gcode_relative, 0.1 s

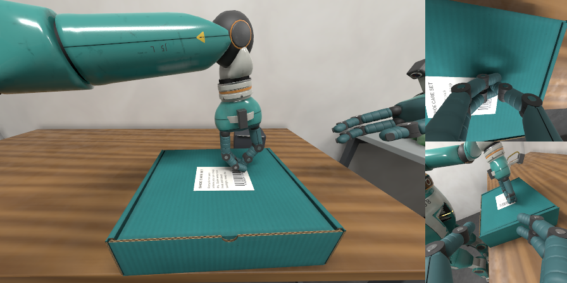R 427 -257 990, -6 94 -35, 94 -7 -34, 65, tips 0 -42 145, 12 41 147, -12 41 146. L 475 -69 899, 3 -18 -98, 7 -98 18, 0, tips 0 -1 142, 12 0 145, -12 -2 144. Base. Head 0 24. Camera 200 0 1075, 91 0 -40, 0 -100 0

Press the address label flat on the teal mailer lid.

T2 G91 G1 X-2.5 Y3.7 Z1.0
